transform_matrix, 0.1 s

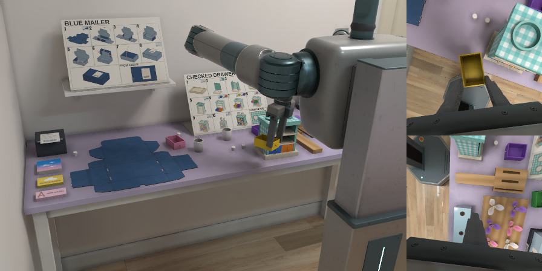R 569 -325 220, 0 0 -100, 100 -2 0, 0. L 391 50 120, 9 5 -99, 50 -86 0, 56. Base. Camera -884 783 762, 87 -30 -39, -32 -95 1
right matrix: 0.017 1.000 0.000 0.569 1.000 -0.017 0.002 -0.325 0.002 0.000 -1.000 0.220; gripper: 0.000
left matrix: 0.859 0.504 0.091 0.391 0.501 -0.864 0.055 0.050 0.107 -0.001 -0.994 0.120; gripper: 0.056
base: 0.000 0.000 0.000

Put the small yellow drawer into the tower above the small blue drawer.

right matrix: 0.017 1.000 0.001 0.569 1.000 -0.017 0.002 -0.325 0.002 0.001 -1.000 0.220
left matrix: 0.974 0.204 0.103 0.367 0.202 -0.979 0.024 0.012 0.106 -0.003 -0.994 0.116; gripper: 0.054
base: 0.000 0.000 -0.001
